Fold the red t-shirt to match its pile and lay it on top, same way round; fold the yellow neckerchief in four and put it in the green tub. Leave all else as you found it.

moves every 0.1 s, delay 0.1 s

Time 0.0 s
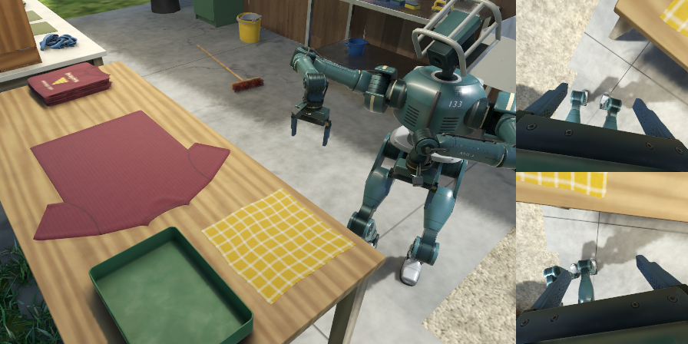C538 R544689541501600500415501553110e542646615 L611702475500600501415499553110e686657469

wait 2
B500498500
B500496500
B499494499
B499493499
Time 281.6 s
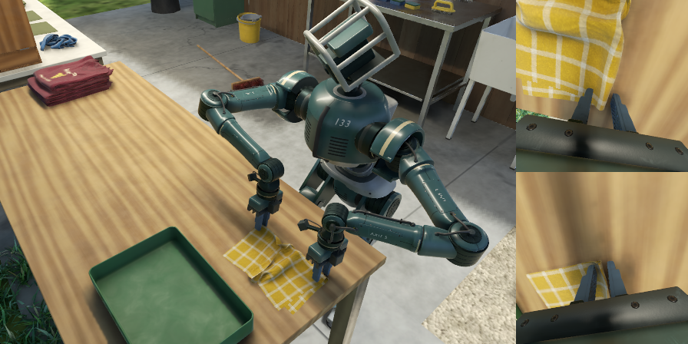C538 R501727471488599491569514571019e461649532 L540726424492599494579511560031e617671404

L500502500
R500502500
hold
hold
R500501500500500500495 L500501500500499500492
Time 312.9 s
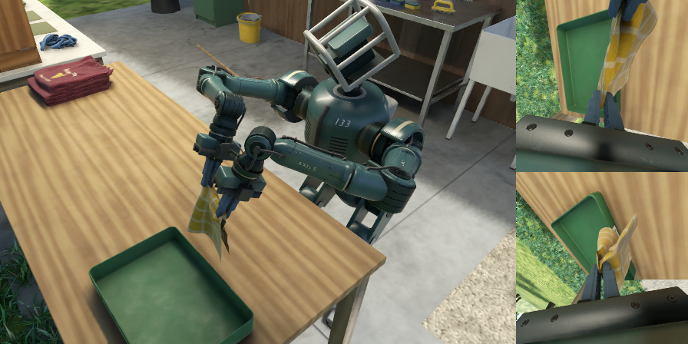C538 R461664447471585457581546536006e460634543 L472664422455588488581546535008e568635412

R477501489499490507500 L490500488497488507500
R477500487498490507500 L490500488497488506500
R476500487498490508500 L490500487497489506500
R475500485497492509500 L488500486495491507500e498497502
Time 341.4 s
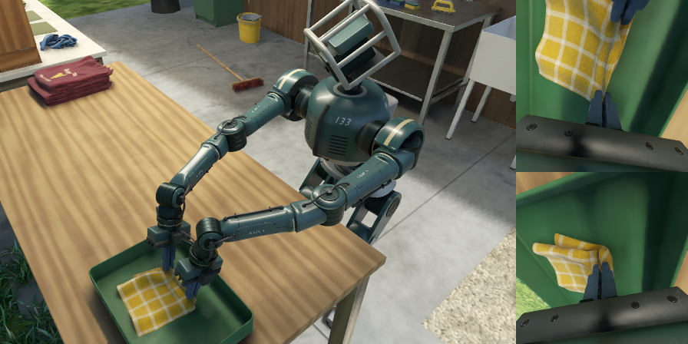C538 R434721426492592462574531560002e478664511 L450721406471595488574531560003e539664431

hold
hold
R502498502500501500511 L502499501500500500510
R504496504500501500526 L504497502500500500525
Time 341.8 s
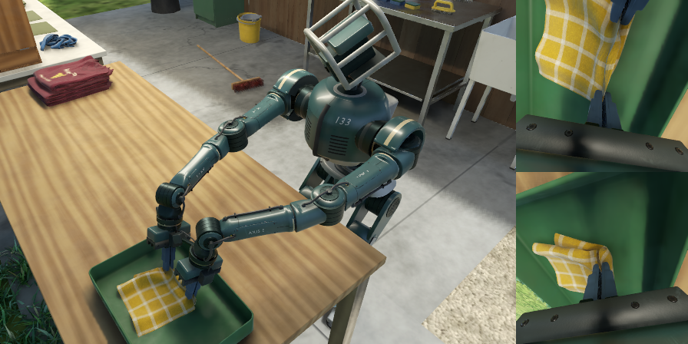C538 R435721426492592462574531559006e476664512 L451721406471595488574531559009e540664430

R505494505 L506494503
R506494505 L506493504
R505496503 L504496503
R503497502500500500500 L502498502
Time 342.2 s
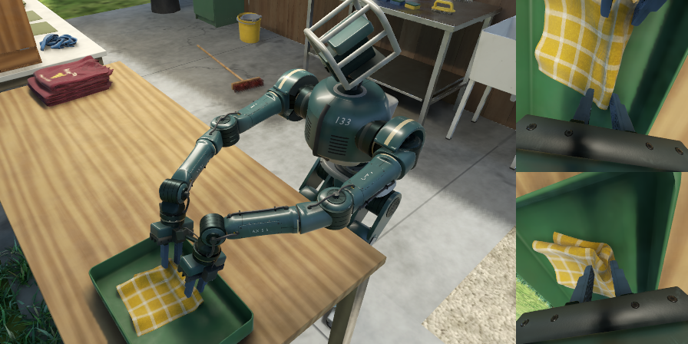C538 R437719428491592462575531559028e470664518 L453718407471595487574531560028e543663426

R503493503500500501500 L504493503500500501500
R505486506499500502500 L507485504499500502500
R506478508498500502500 L509477504499500502503e516486485
R504473509498500502500 L509474502499500502500
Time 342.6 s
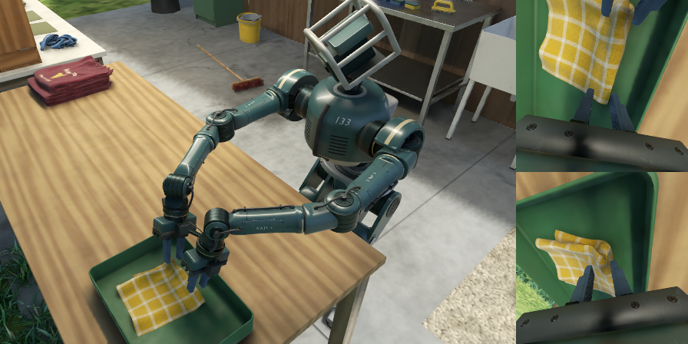C538 R439713430489592461574534558028e466661524 L455713409469594486573533559031e548660422

R501472508 L508472499499500501500
R499472507499500501500 L507472497498500501500
R499477506498500502500 L506477497498501502500
R498482506 L505482497
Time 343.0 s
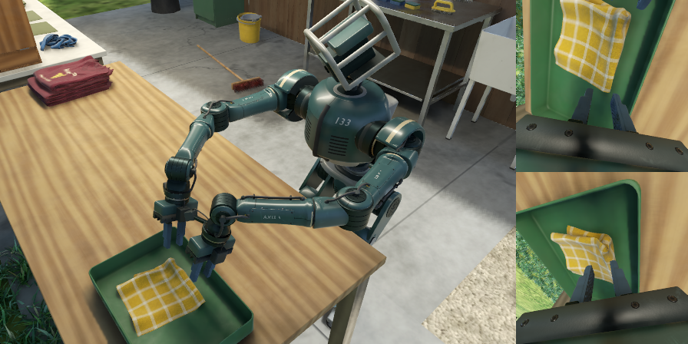C538 R439702433487590459573537558028e462656529 L459702408466593484573537558031e553654418

R499490503 L502490498500500501500
hold
hold
hold
R499500500500500501500 L506497502500499499503
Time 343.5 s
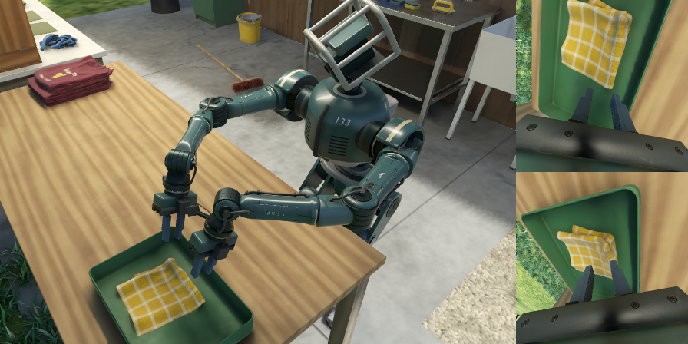C538 R438700434486590459573537557028e462655530 L459699407465592484573537558031e553654417

R497500500501500502497 L512492503501498498509
R495500501502501502500 L520486505501498496500
R494500501503501502495 L526483507502497495510
R492500501504501503500 L532481510502496493500e519486491
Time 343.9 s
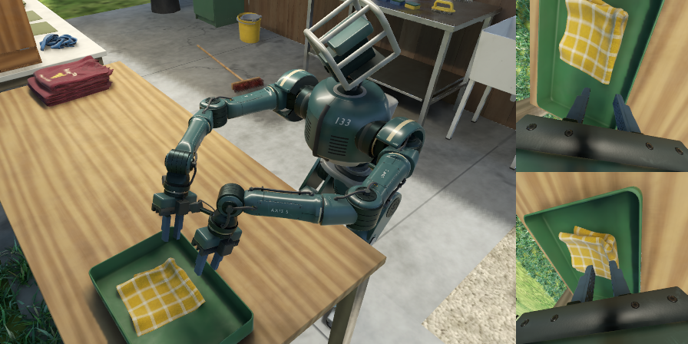C538 R437700434484591461572538558021e462654529 L465695409469594484573534560044e558651414

R492500501504501504495 L536480511503496493511e518484491
R493500500504502504500 L539482511503495492500e521486491
R493501501504502504497 L540485511503495492510
R494501500503502503500 L540489512504494493500
